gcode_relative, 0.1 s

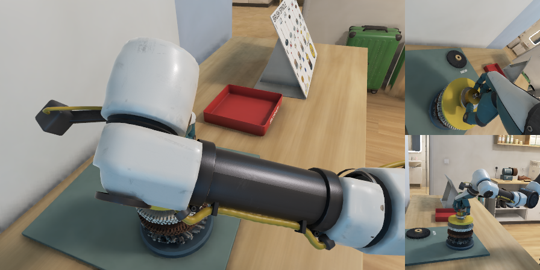R 569 -355 949, 0 1 -100, 16 -99 -1, 19, tips 18 22 107, 17 70 108, 6 44 69, -10 40 61, -21 40 55. Base. Camera 484 -56 1250, 6 -78 -62, -100 -2 -6

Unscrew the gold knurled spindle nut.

G91 G1 X0.0 Y-0.4 Z0.2 A-0.2 B0.0 C11.3 S4.6
